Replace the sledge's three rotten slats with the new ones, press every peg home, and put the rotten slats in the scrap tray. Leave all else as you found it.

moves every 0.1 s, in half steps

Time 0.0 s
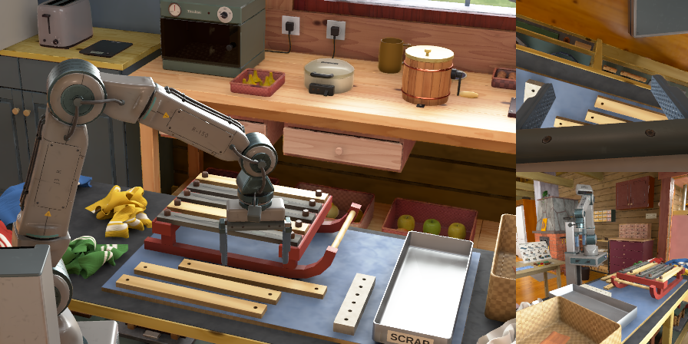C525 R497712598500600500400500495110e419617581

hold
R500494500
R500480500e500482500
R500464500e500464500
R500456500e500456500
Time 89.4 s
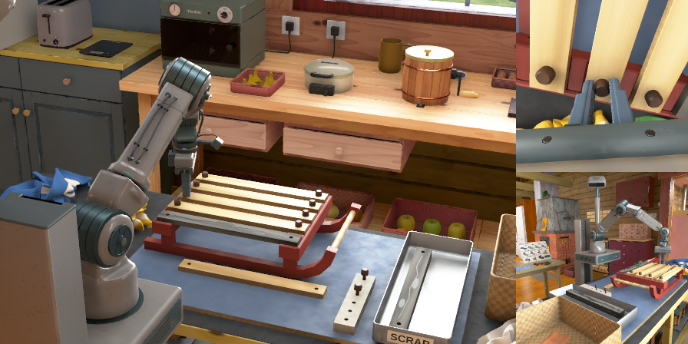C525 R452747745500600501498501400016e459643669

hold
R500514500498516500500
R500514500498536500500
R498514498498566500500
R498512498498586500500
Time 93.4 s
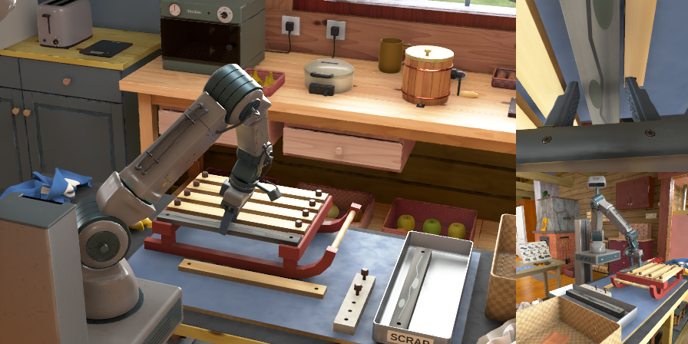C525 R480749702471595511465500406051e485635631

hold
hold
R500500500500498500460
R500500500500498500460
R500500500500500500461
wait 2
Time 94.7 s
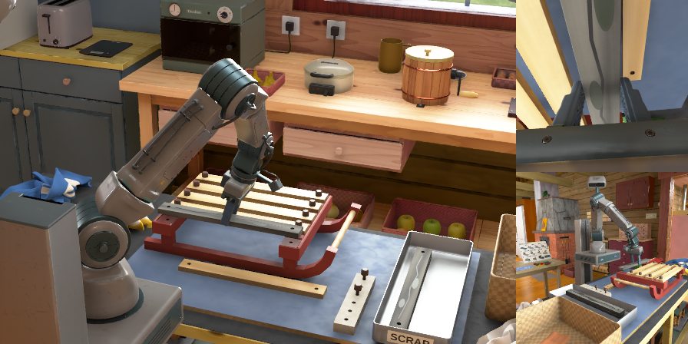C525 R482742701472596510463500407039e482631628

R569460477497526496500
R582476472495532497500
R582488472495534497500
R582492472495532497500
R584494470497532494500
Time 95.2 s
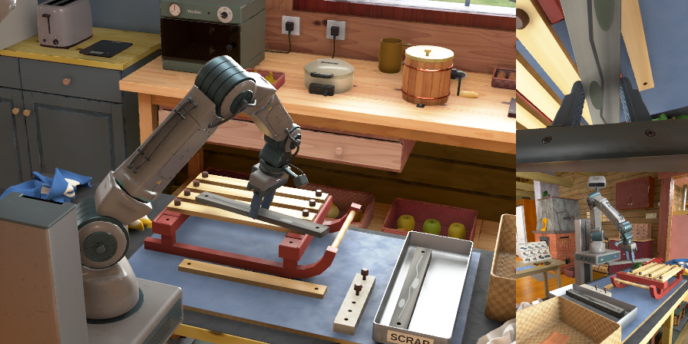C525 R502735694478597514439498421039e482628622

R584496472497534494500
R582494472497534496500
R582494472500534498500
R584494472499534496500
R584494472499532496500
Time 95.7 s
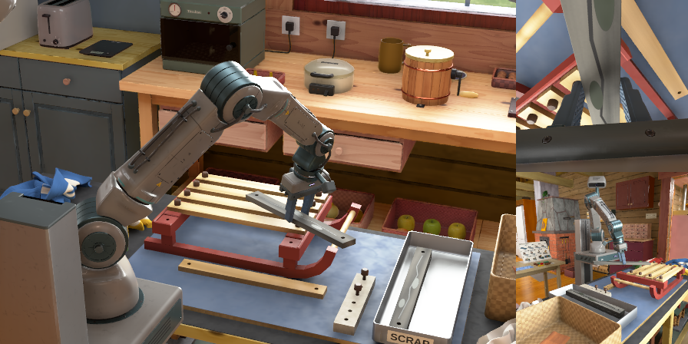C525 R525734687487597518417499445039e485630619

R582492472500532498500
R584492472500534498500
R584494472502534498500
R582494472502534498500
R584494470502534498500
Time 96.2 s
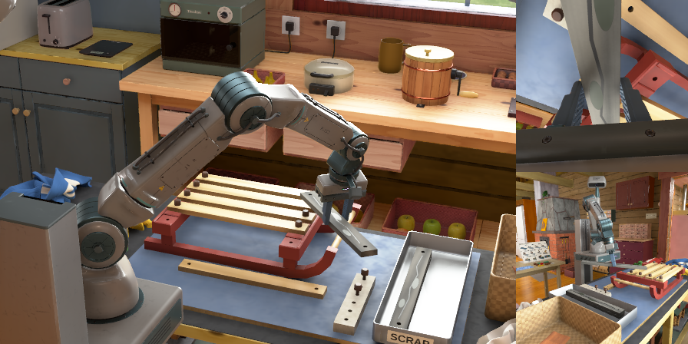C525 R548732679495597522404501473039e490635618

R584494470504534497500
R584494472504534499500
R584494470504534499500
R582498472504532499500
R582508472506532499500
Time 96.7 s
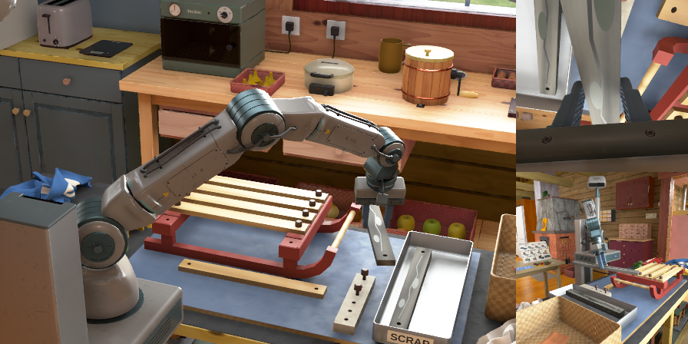C525 R571731671503597525400501505039e497644617

R582522472506534499500
R578544473506532499500
R569564477504528499500
R550584485504520501500
R533590490504512499500
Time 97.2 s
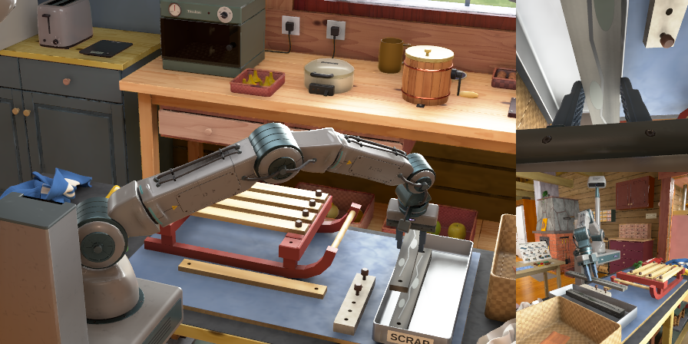C525 R590744665509595528405500531039e507663618

R515578495502506498500
R504554497
R500526500500500500500
R500508500
hold
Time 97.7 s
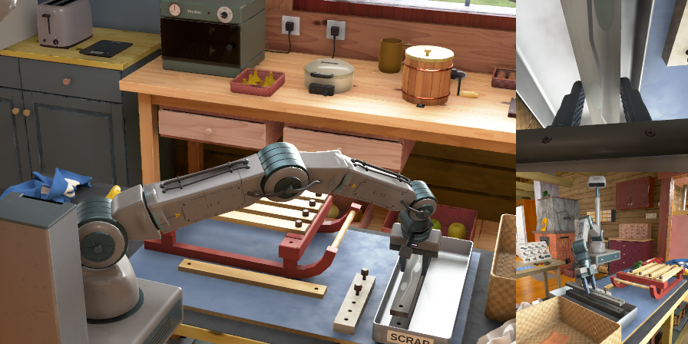C525 R593757664511595529406500534039e509671618

hold
R500516498
R500534498500502500500
R500538500
R500528502
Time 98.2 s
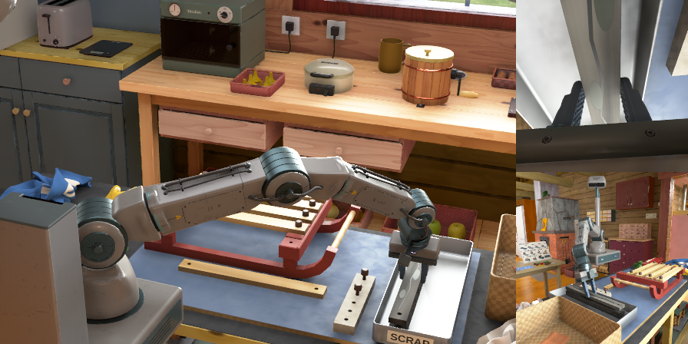C525 R593763664511595529406500535039e510675618

R500516500
hold
hold
R498500500
R498500500500500500511
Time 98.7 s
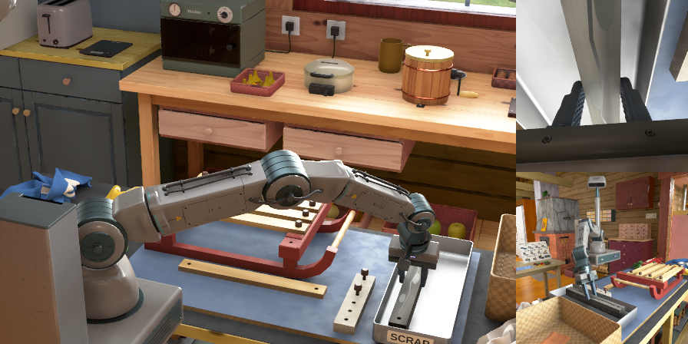C525 R593765664511595529406500535039e510676618

hold
hold
hold
R500496500
R498472500500498500500
R492444501498496498500
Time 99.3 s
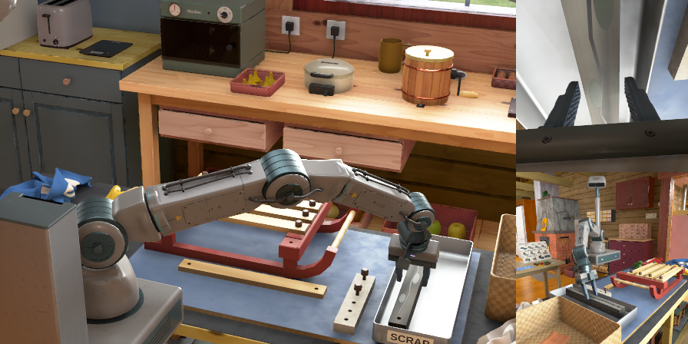C525 R593763664511595529406500534050e510674618

R474422503495490497500
R454414506495480497500
R439428509493472495500
R428452509491468494540e463418489
R422472508489466494500e464430491
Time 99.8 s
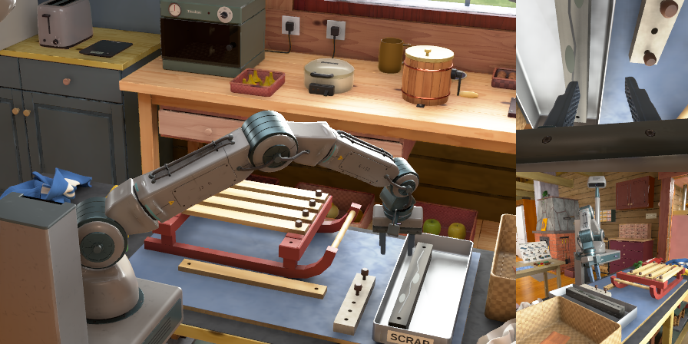C525 R580744666510596525401506515065e502652616

R422484508489466496500
R423492510491466496500
R423494510491464496500
R422494508489464496500
R422494508489466496500
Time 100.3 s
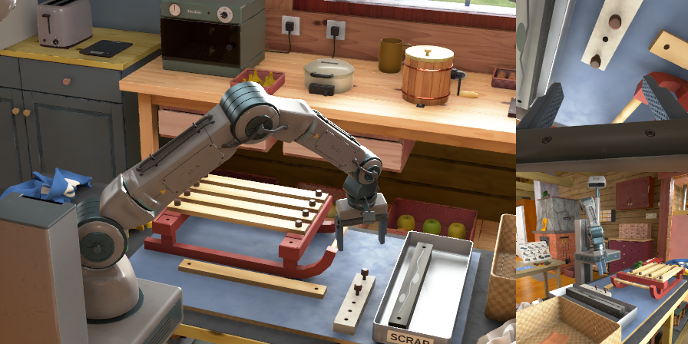C525 R559742668508598519402511481090e492638616

R422494508491466498500
R422494508491464498500
R422494508491464498500
R421494511492464500500
R421494511492464500500
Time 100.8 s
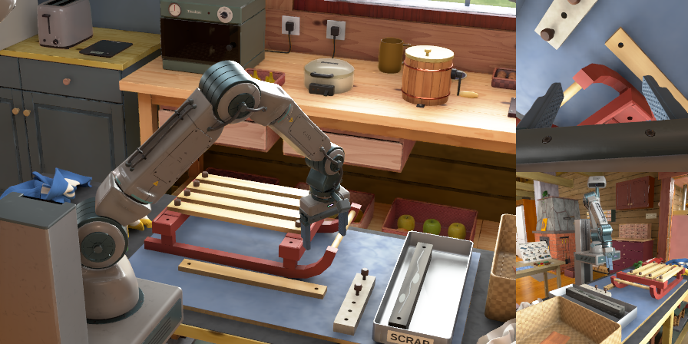C525 R537740671505599513415511449090e483628616

R423494510492464500500
R423494510492464500500
R420494509492464500500
R420494509492464500500
R420494509492464501500
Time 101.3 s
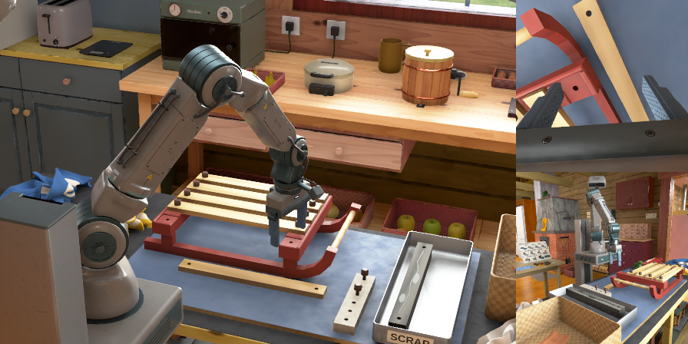C525 R516739673503600507437507423090e474621618

R421500511492464501500
R423512510492464501500
R428540509492468501500
R440570507494474503500
R464592505496484503500
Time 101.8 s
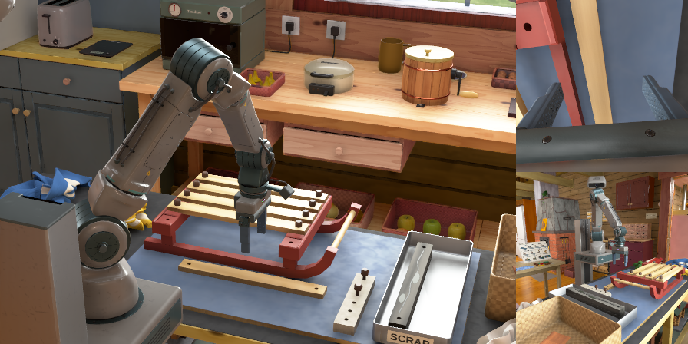C525 R496747676501600500463501407090e471621625

R488600500
R496584501500498500500
R500558500
R500528498
R500508500
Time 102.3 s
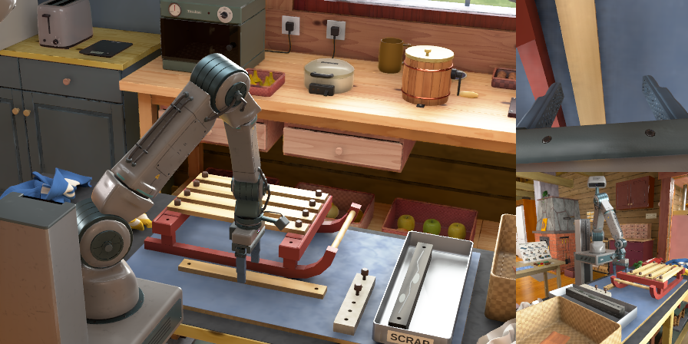C525 R494766676500600500467500406090e479631635

hold
R500500500
R500504500
R500520500
R500536500
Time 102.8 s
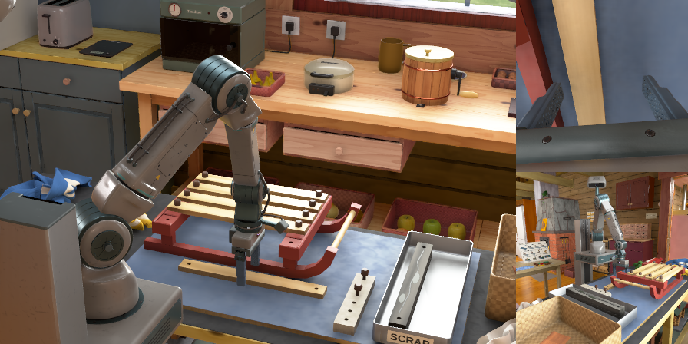C525 R494769676501600500466500406090e479632636

R500538500
R500528500
R500514500
R500506500
hold
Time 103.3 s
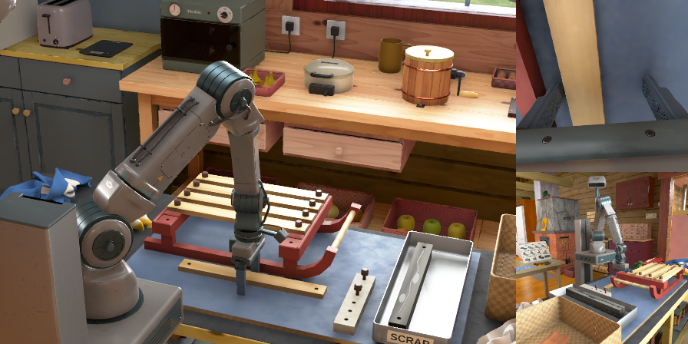C525 R494774676500600500466500406090e481636640

R502500500
R502500500500500500460
R500500500500500500460
R500500500500500500460
R500498500500500500460
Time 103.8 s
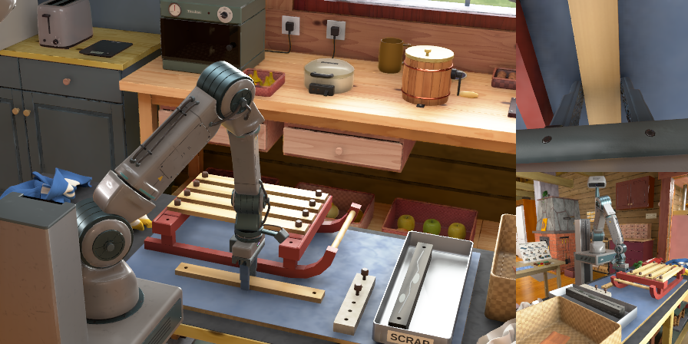C525 R494774676500600500466500406039e481636640

R500498500500502500460
R500500500500500500490
R500500500500500500490
R500498500500500500490
hold
hold
hold
R500500500
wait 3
R500488500
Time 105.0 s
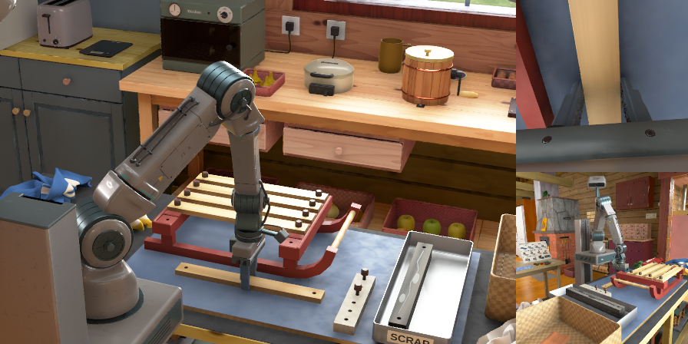C525 R494774676500600500466500406039e481636640

R500474500
R500458498
R498444498
R500426500
R499412504
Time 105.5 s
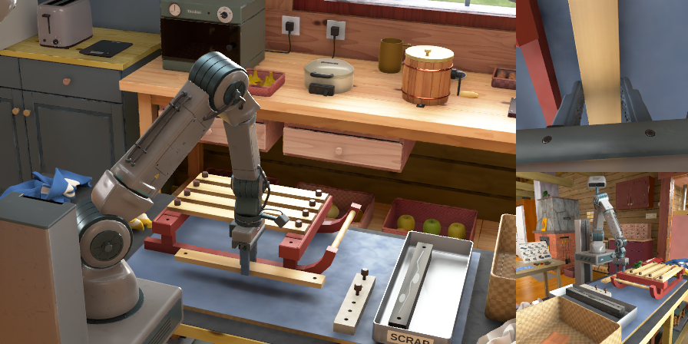C525 R494761676501600500466500406039e477628633

R492408520
R481416538
R469442561
R459468577
R457490583
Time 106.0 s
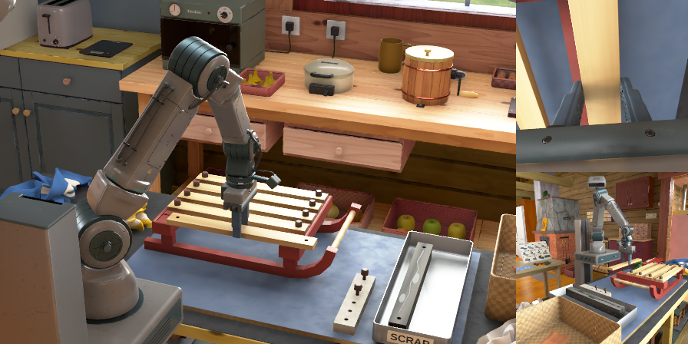C525 R488743688500600500466500406039e468621631

R460502581500502500500
R470512558
R482520534
R494516513
hold
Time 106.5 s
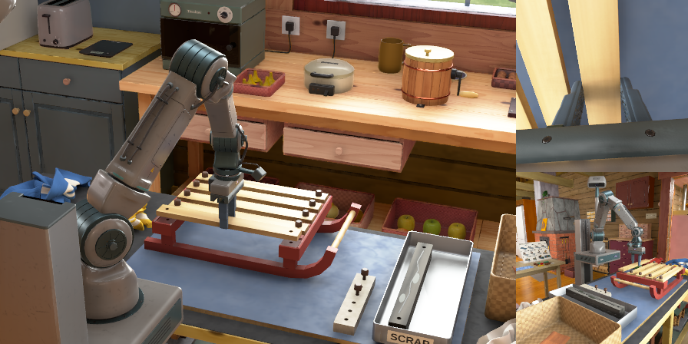C525 R481746701500600499465500406039e468625641

hold
R500498498
hold
hold
R500508500
R500518500
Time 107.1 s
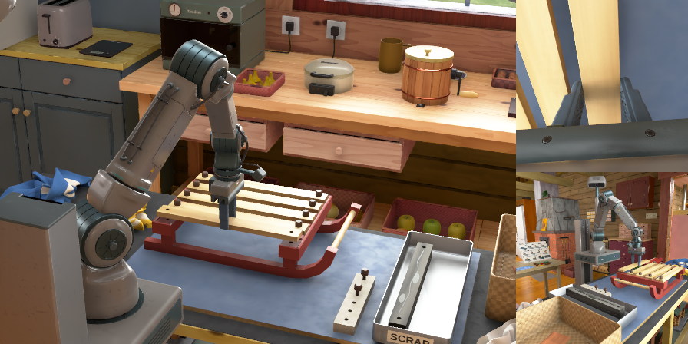C525 R481747701501600500465500406039e468626641

R500520500
R498514500
R498506500502500500500
hold
hold
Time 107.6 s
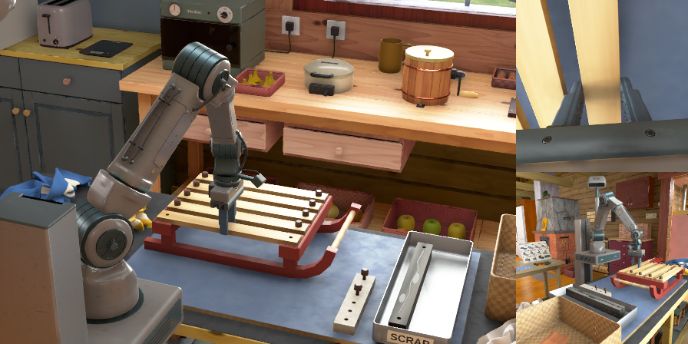C525 R481750701501600500465500406039e469627643

hold
R500500500500500500513
hold
hold
hold
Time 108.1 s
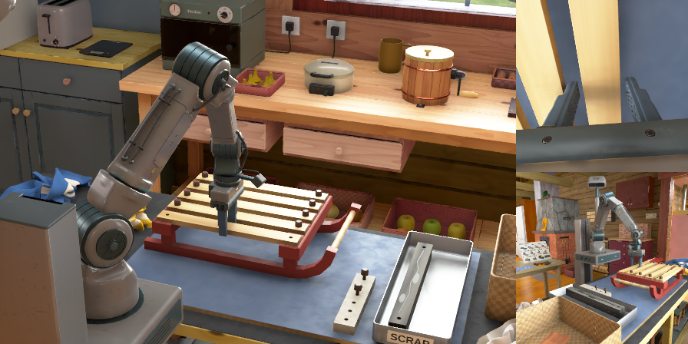C525 R481750701501600500465500406052e469627643

R504486497
R509462494
R529450482e502480459
R558460465
R583478452
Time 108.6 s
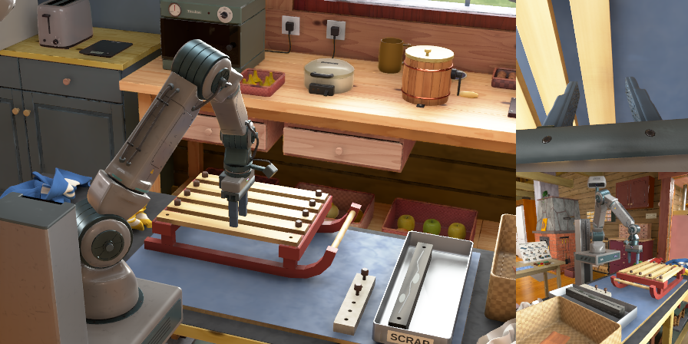C525 R490741696501600500465500406052e470624635

R592492446
R592500446500500500484
R592504446
R594504446
R592502446
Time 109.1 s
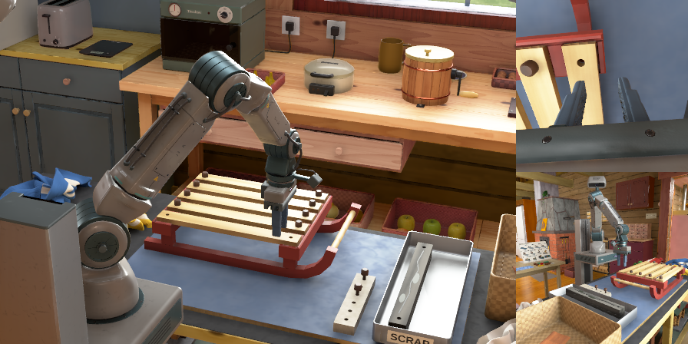C525 R515741681500600500465500406036e479626624

R592502446
R592504446
R592504446
R592502446
R592504446
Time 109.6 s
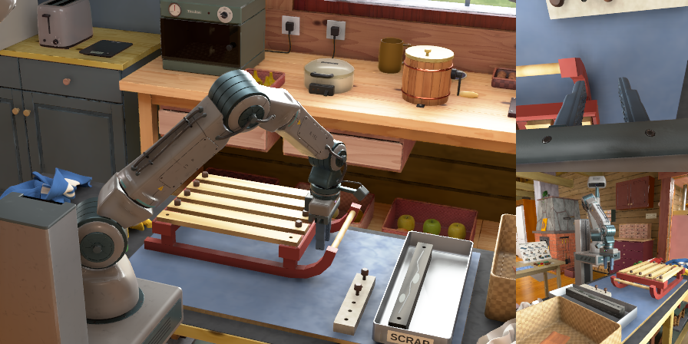C525 R540742667500600500465500406036e488633616

R592510446
R583528452
R568556459
R546568473
R522560488
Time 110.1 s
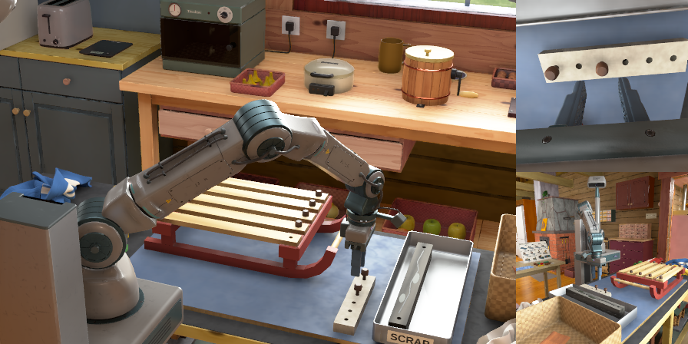C525 R559754656500600500465500406036e499646611

R506540497
hold
R500504500
hold
hold
R500518500
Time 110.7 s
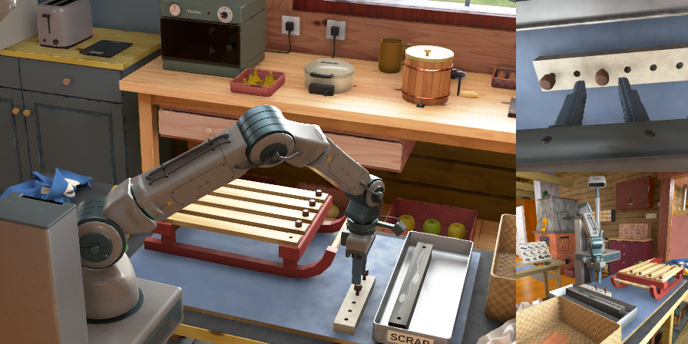C525 R559758656501600500465500406036e501649612

R502536498
R502536500
R500522500
R498510500
hold
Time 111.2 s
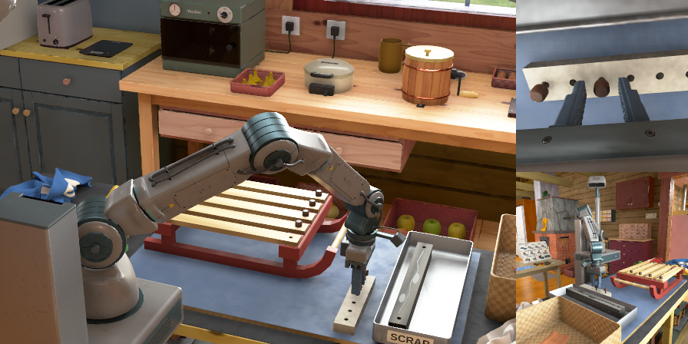C525 R559765656500600500465500406036e503653613

hold
R500498500500500500464
hold
R500500500
hold
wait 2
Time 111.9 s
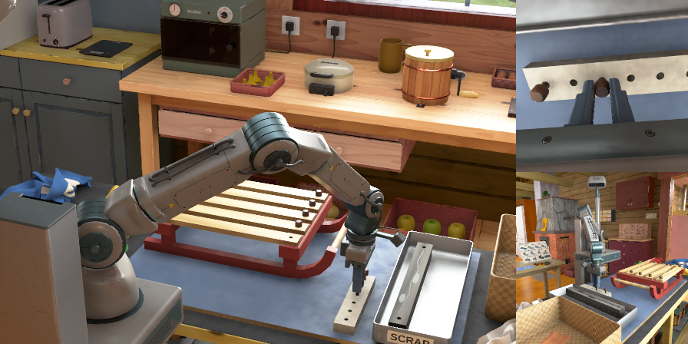C525 R559764656501600500465500406016e503653613

R500474500
R500446500
R494422503500502500500
R487414508e473454489
R472412524500506500500
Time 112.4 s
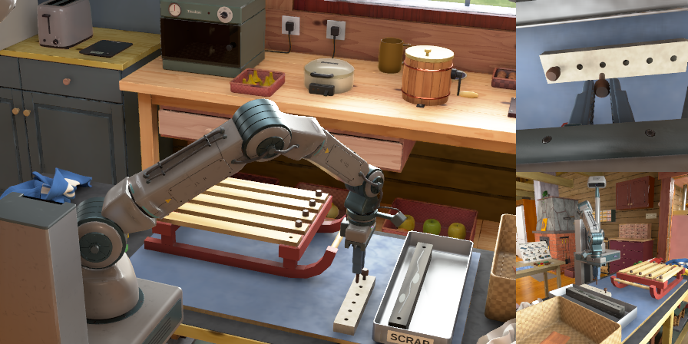C525 R558749657501600500464500407016e498645611

R454418537500512500500
R435438553498516500500
R422460563498520502500
R417478566500522502500
R417488566500522500500
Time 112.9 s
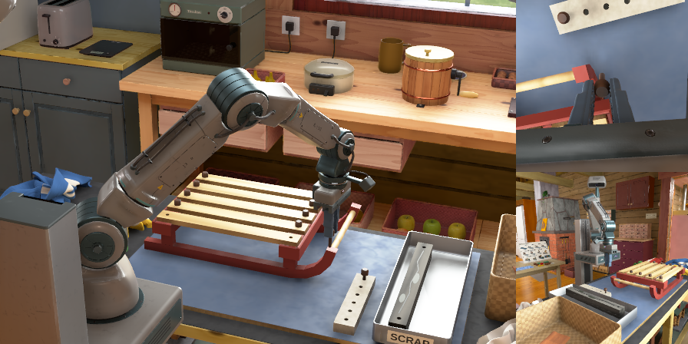C525 R540735671501600500450500413016e486631617

R415492567500522500500
R420494564500522500500
R436494551500518502500
R454496537500512502500
R477498519
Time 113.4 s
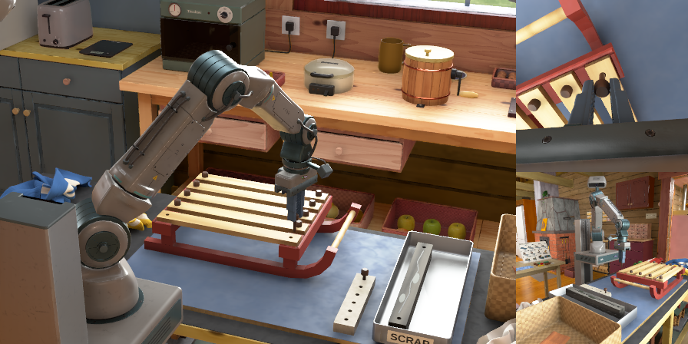C525 R521733686500600500436500423016e478626627

R493500505
R500500500
hold
R500502500
R500516500
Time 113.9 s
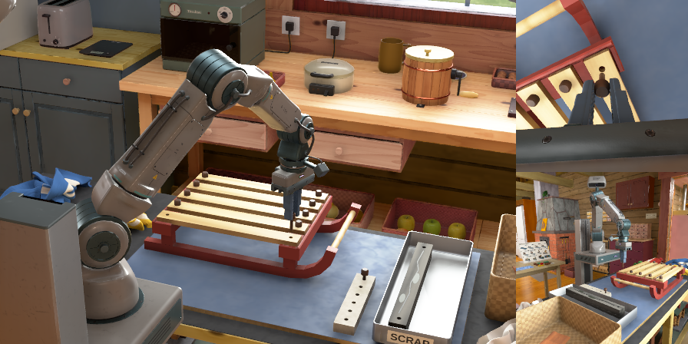C525 R520733687500600500435500424016e478626627

R500532500
R500540502
R500538502
R498536500
R500530500502494498500
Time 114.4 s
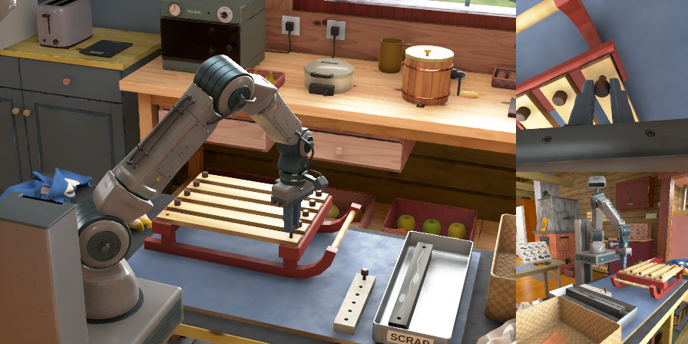C525 R520743687500600500435500424016e481630630

R500520500502454500500
R500512500500418500500
R500514500500424500500
R500518500500448500500
R500520500500460500500
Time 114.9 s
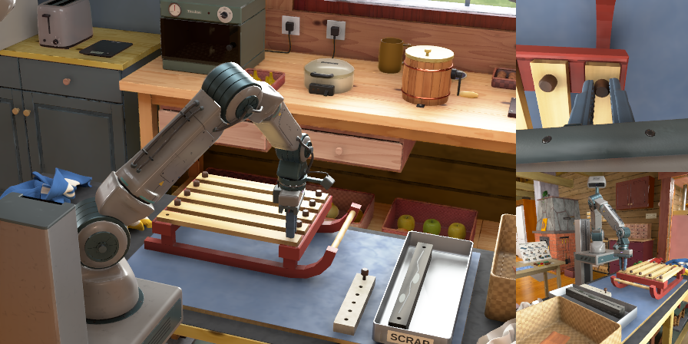C525 R520746687501600500481500402016e485633627

R500520500500464500500
R500516500500476500500
hold
hold
R500504500
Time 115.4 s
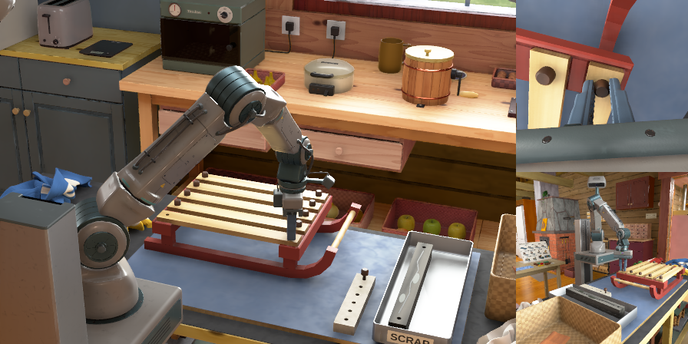C525 R520747687501600500498500400016e487634626

R500500500e505504493
R498498500
hold
hold
R498498502500500502520
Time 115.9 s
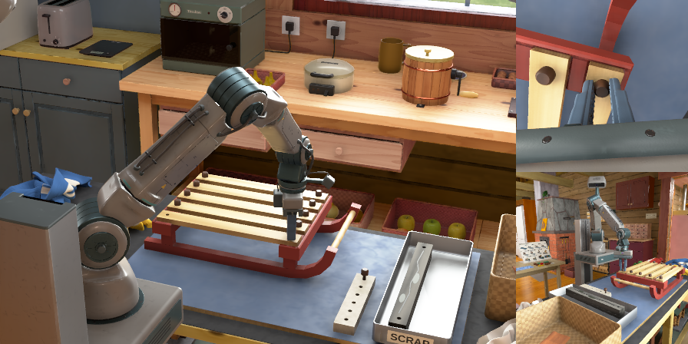C525 R520747687501600500499500400016e487635625

hold
R500498500500500500500
hold
R504488497
R507466497500502500500
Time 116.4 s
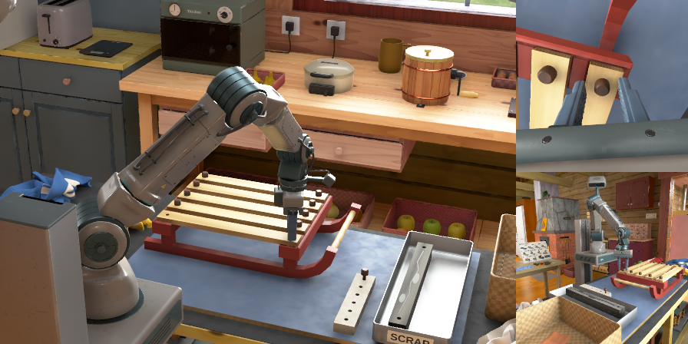C525 R521745687501600500498500400036e487634625

R527456491500506500500
R556464483500512500500
R581480475500518500500
R590498471500520500500
R590510471500520500500
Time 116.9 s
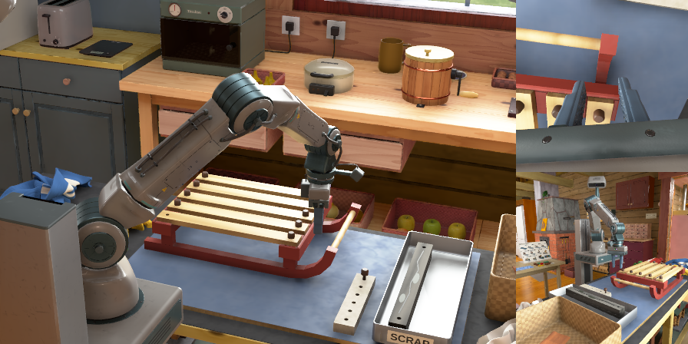C525 R539739681501600500484500401036e490636621

R592514471500520500500
R591518473500520500500
R589526473500520500500
R577542477500516500500
R558562483500512498500
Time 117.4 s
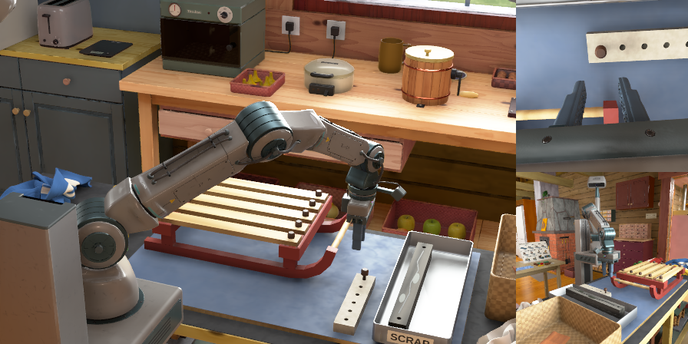C525 R562747674500600500468500405036e500651621

R535568489500508498500
R515556495
R506534499
R500514500
hold
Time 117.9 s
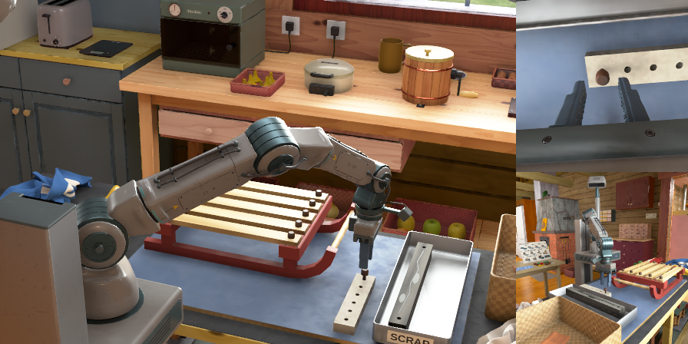C525 R565757673500600500465500406036e504660623

hold
hold
R500520500
R500538500
R502536498
R502520498
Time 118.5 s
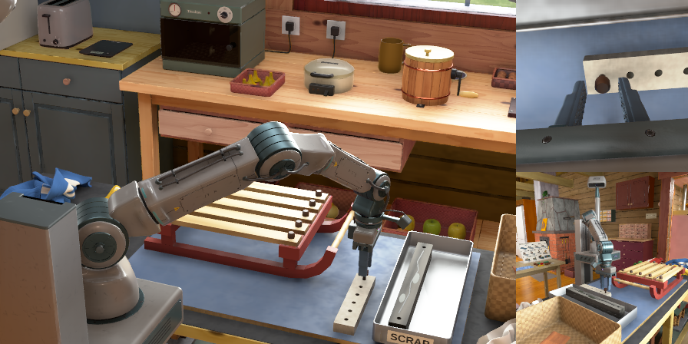C525 R565763673500600500466500406036e505663624

R500510498
hold
hold
R500500500500500500464
hold
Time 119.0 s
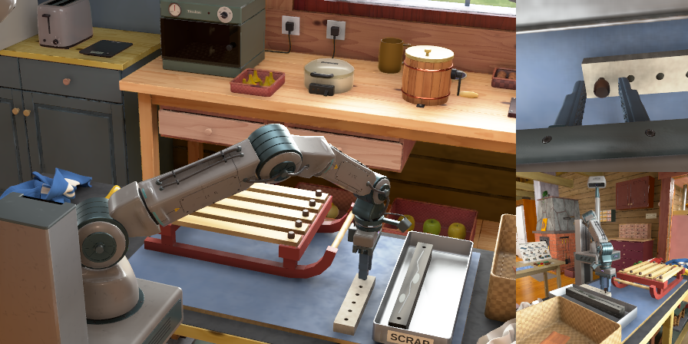C525 R565764673501600500465500406031e505664624

hold
hold
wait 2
R500472500
R498444500
R496424501
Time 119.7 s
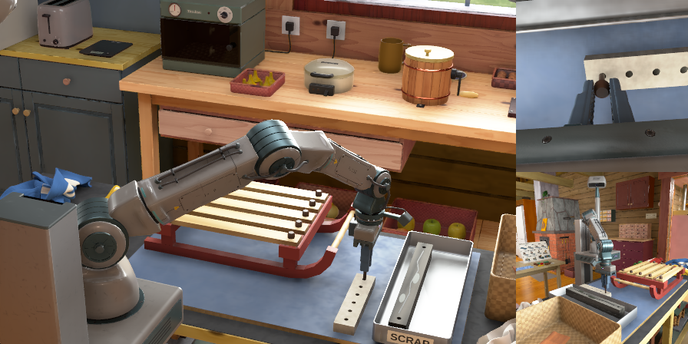C525 R565759673501600500465500406016e504660623

R491416504500502500500
R479408510
R462408515500502500500e470440489
R441418521500504502500
R428434526500506502500
